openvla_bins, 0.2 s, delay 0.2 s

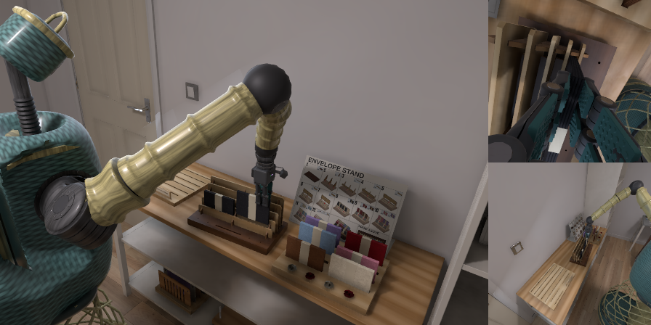R 75 145 1425, -2 89 45, -49 38 -78, 12. Base. Camera 1744, 3 -89 -45

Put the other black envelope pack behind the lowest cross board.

128 139 134 128 128 128 0 128 128 128
